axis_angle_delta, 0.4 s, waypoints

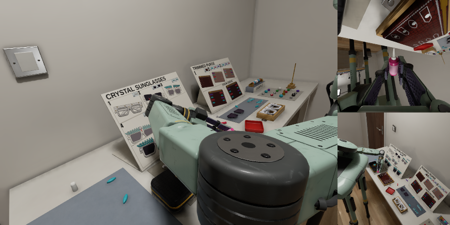R 453 -185 99, -86 -11 -50, 1 -98 19, 20. Base. Camera 595 309 401, 8 -92 -39, -99 -4 -10

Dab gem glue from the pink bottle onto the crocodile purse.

position: 9.2 6.6 0.3; rotation: -0.94 -0.34 0.03 38.9; gripper: 1.2
base: 0.0 0.0 0.0
